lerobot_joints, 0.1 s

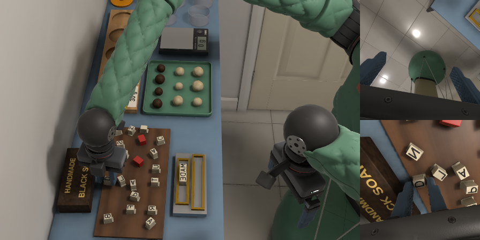R joints 120 18 -133 80 -54 66 168, 905 -75 36, 0 0 -100, -83 55 0, 25. L joints 125 56 -99 121 -63 98 -115, 595 242 250, 0 0 -100, 0 -100 0, 110. Torso joints 492. Camera 974 611 1038, -24 -61 -76, -93 36 1
{"right_j1.pos": 119.7, "right_j2.pos": 17.8, "right_j3.pos": -132.6, "right_j4.pos": 80.4, "right_j5.pos": -54.2, "right_j6.pos": 66.4, "right_j7.pos": 167.9, "right_grip.pos": 23, "left_j1.pos": 125.2, "left_j2.pos": 56.1, "left_j3.pos": -98.6, "left_j4.pos": 120.6, "left_j5.pos": -63.0, "left_j6.pos": 97.9, "left_j7.pos": -115.0, "left_grip.pos": 100, "t1.pos": 491.8}

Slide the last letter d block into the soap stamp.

{"right_j1.pos": 119.4, "right_j2.pos": 17.7, "right_j3.pos": -132.7, "right_j4.pos": 80.5, "right_j5.pos": -54.4, "right_j6.pos": 66.0, "right_j7.pos": 168.0, "right_grip.pos": 23, "left_j1.pos": 125.2, "left_j2.pos": 56.1, "left_j3.pos": -98.5, "left_j4.pos": 120.6, "left_j5.pos": -63.0, "left_j6.pos": 97.9, "left_j7.pos": -115.0, "left_grip.pos": 100, "t1.pos": 491.9}
